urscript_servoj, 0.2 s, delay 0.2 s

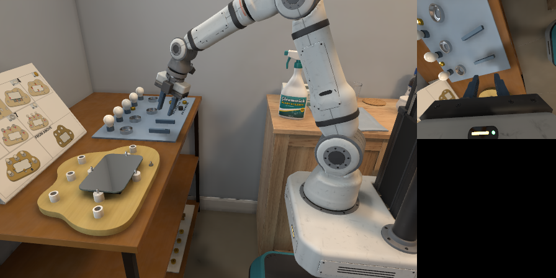R joints 23 19 101 10 41 79, 601 -204 896, 35 -3 -94, -89 30 -34, 34. Torso joints 320. Base. Camera 326 702 1261, 12 -88 -46, -99 -13 0
servoj([0.4027, 0.3272, 1.7648, 0.1690, 0.7184, 1.3737])
rq_move(175)
set_torso([0.320])
set_base([0.000, 0.000, 0.0000])

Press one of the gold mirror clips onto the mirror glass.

servoj([0.5610, 0.5779, 1.3860, 0.2966, 1.2105, 1.3556])
set_base([0.000, 0.000, -0.0001])
